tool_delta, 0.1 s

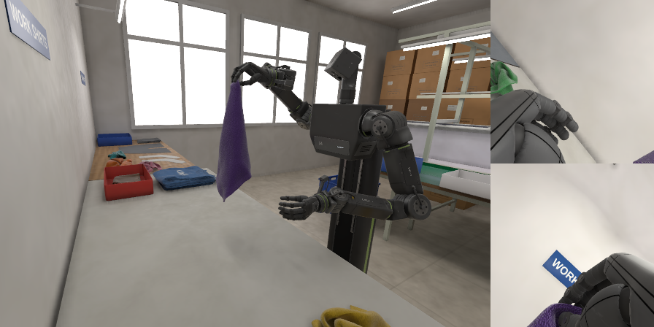R -27 -68 815, -72 59 -36, -52 -81 -26, 1, tips 12 37 102, 19 50 106, 4 50 106, -10 43 102, -23 45 92. L 131 304 719, -98 0 21, 21 0 98, 50, tips 13 -8 105, 18 -70 105, 3 -71 105, -11 -71 102, -23 -73 92. Base. Camera 514, 1 24 97, 100 -3 0

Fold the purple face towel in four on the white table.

R500500500500500500499t502514494i498487495m500493496r500501500l500501500 L500500501500500500501t500500500i500500500m500500500r500500500l500500500 B500500500
